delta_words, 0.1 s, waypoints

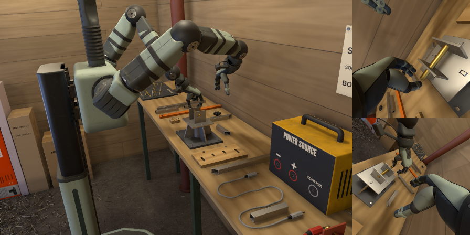R 173 341 1137, 0 100 0, -33 0 94, 77, tips 12 -5 104, 20 84 105, 5 84 105, -8 34 55. L 58 447 1245, -3 99 10, -96 0 -27, 25, tips 13 -21 105, 20 -59 105, 5 -58 104, -8 -34 56. Base. Camera 572, -2 37 93, 100 6 0

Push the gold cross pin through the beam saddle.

R near 1 open 1t500499500i500500500m500500500r500500500 L right 4 near 6 tipaway 0 close 1t500501500i500500500m501501501r500500500 B500500500
